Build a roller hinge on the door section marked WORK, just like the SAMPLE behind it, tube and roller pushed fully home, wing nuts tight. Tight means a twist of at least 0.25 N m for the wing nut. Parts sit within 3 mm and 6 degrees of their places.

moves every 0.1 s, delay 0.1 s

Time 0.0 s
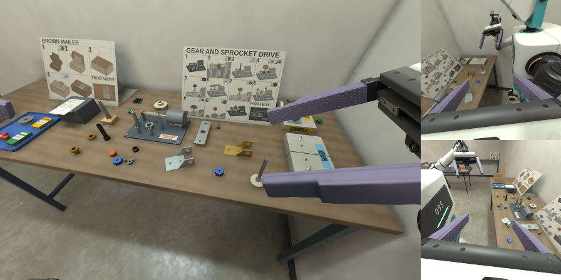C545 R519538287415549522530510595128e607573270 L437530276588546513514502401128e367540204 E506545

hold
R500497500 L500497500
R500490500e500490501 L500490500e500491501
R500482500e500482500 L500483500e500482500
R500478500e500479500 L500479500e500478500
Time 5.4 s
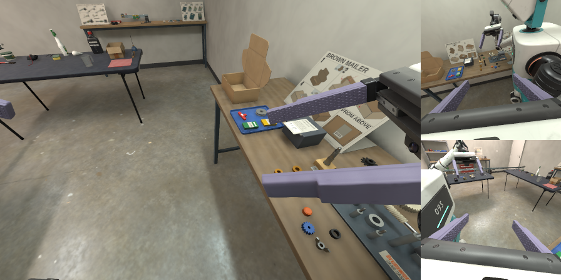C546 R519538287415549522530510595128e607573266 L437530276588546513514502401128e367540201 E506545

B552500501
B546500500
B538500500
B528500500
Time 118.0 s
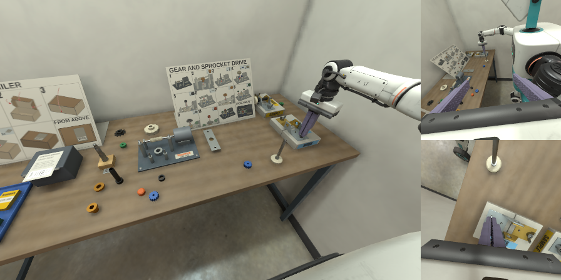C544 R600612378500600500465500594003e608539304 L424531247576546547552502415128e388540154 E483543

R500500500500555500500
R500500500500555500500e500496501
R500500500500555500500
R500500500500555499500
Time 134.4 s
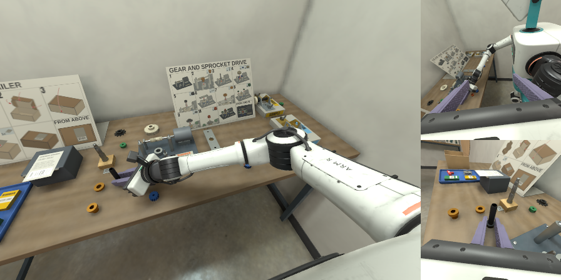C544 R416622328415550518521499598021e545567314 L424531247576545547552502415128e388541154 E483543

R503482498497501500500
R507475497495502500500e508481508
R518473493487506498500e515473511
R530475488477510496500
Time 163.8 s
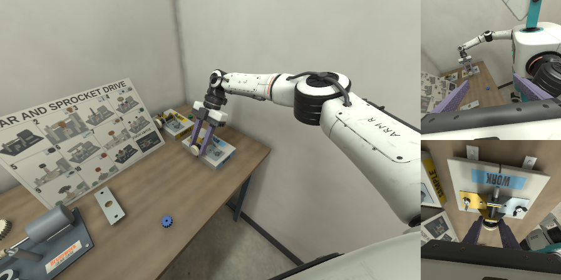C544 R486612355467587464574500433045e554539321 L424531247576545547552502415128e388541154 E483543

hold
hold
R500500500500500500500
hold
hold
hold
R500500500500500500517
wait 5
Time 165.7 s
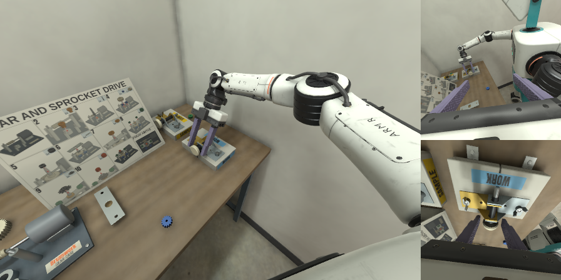C544 R486612355467587464574500433062e554539321 L424531247576546547552502415128e388541154 E483543

R502493502
R501486501501500500500
R502480498503498501500
R507477496509492504500
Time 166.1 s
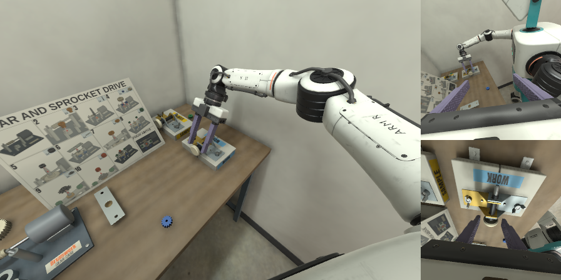C544 R487606355467588465575502434062e557535321 L424531247576545547552502415128e388541154 E483543

R513476495515485508500
R520478493521479511500
R525481492526474513500
R527483490530471512500
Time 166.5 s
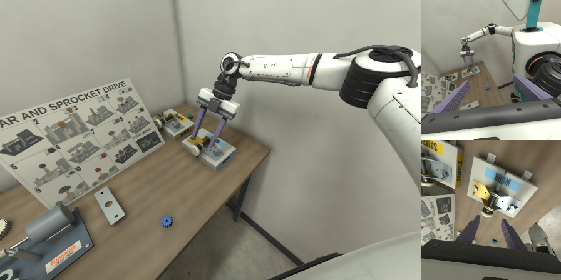C544 R495597352461590483588532465062e580527318 L424531247576545547552502415128e388541154 E483543

R529483489532469511500
R530482488534467508500
R530482489536468505500
R530482489537469503500
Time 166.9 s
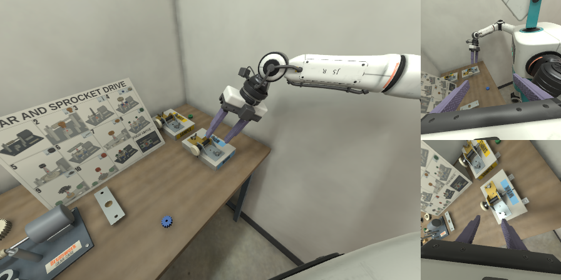C544 R508589348451586511584544531062e607527304 L424531247576545547552502415128e388541154 E483543

R530482489537470501500
R528483489534473498500
R524485491531478497500
R517489494523484498500
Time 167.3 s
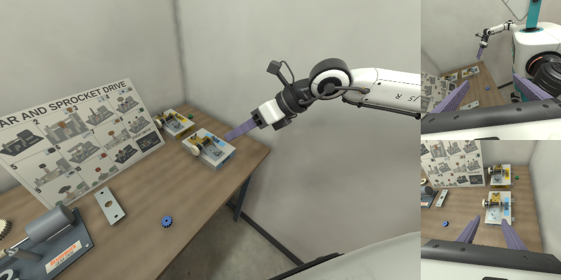C544 R521581343442575534561512578062e625533284 L424531247576545547552502415128e388541154 E483543

R511493496514490498500
R505497498506495499500
hold
hold
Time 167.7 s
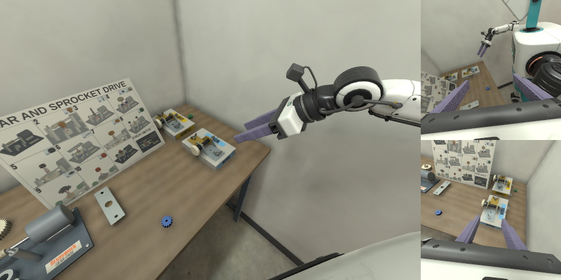C544 R524579342440570538554500584062e629535278 L424531247576545547552502415128e388541154 E483543

hold
hold
hold
hold
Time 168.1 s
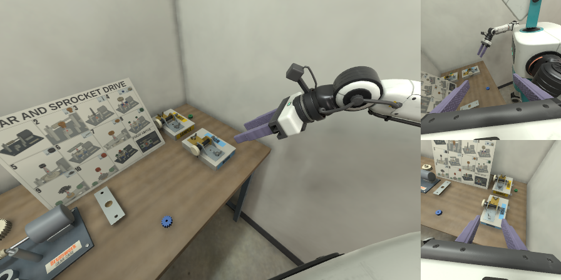C544 R524579342440571537554501584062e629535278 L424531247576546547552502415128e388541154 E483543

hold
hold
hold
hold
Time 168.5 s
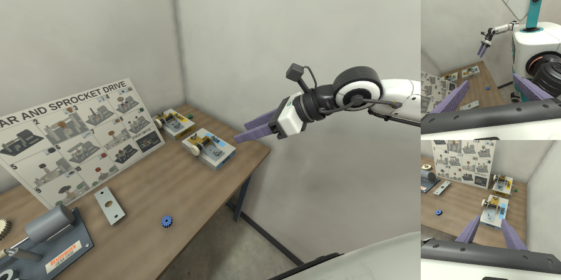C544 R524579342440571537554501584062e629535279 L424531247576546547552502415128e388541154 E483543

done
